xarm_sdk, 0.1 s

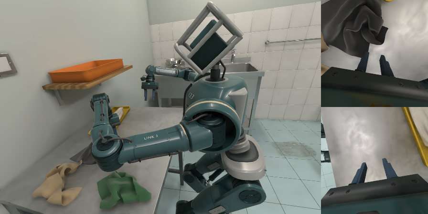R 448 -274 936, 1 43 -90, 100 0 1, 46. L 509 136 894, 0 0 -100, -74 -68 0, 32. Base. Camera 64 645 1330, 29 -86 -42, -96 -27 -10
right.set_servo_cartesian([447.7, -274.5, 936.4, 179.6, -25.6, 89.9])
right.set_gripper_position(353)
left.set_servo_cartesian([509.2, 135.7, 894.5, -179.8, 0.1, -47.4])
left.set_gripper_position(247)
base.move(0.0, 0.0, 0.0)

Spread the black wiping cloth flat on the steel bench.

right.set_servo_cartesian([447.8, -274.5, 936.2, 179.6, -25.6, 89.9])
left.set_servo_cartesian([510.8, 146.6, 890.5, -179.8, 0.1, -56.4])
